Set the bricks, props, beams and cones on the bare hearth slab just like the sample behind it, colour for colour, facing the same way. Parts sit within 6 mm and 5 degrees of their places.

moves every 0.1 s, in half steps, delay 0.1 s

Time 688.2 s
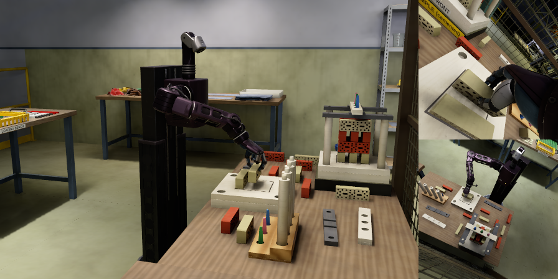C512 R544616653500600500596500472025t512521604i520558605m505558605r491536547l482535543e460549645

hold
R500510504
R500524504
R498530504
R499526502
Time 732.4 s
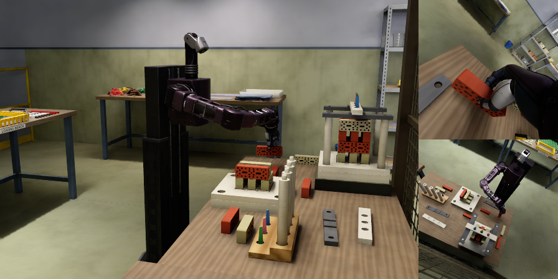C512 R573621761500600500528500596025t513521604i520558605m505558605r491535548l482535543e524574693

R468480385e436488426
R467480387e434490434
R467478387e432490439
R467478387e434488446
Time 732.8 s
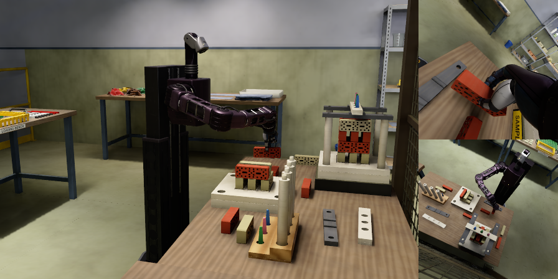C512 R567617738500600500528500596025t512521604i520558605m505558605r491535547l482535543e511572678

R467480387e432484450
R469480387
R470478386
R469478387
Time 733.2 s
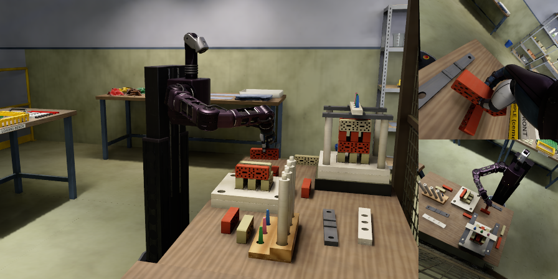C512 R561613716500600500528500596025t512521604i520558605m505558605r491535547l482535543e498570668

R469478387e447466471
R468478389e456450475
R469478387e459438479
R469478387e463446485
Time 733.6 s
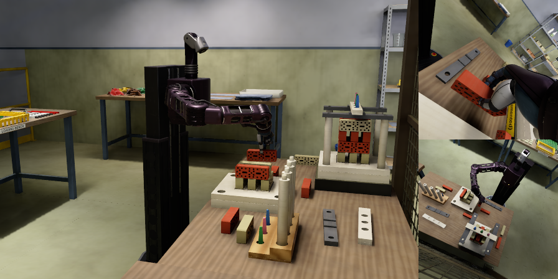C512 R556610697500600500528500596024t512521604i520558605m505558605r491535547l482535543e488564662

R470478390e474452489
R470478394
R473482409
R479486431
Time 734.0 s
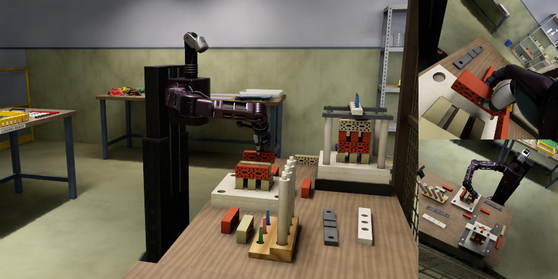C512 R550606672500600500528500596024t512521604i520558605m505558605r491535547l482535543e482555660

R487490458
R494492482e506470502
Re504478502
Rt504525491i499487496r500501500
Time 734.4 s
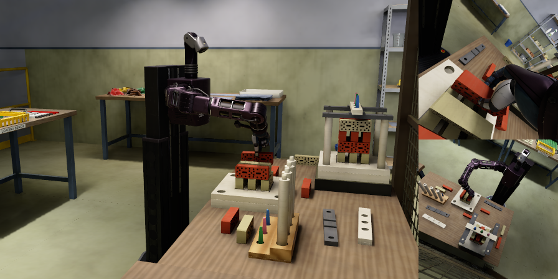C512 R547604664500600500528500596024t512521604i520558605m505558605r491535547l482535543e482553660

hold
hold
hold
hold
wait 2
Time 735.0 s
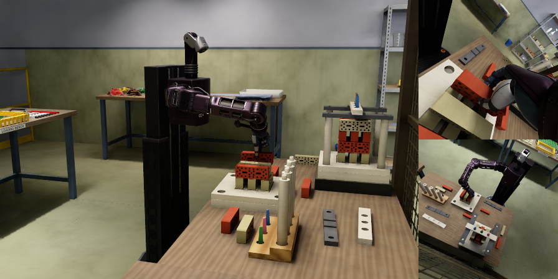C512 R548604664500600500528500596025t513521604i520558605m506558605r492536547l482535543e482551660

R500496506
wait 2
R499498502
hold
R499500502
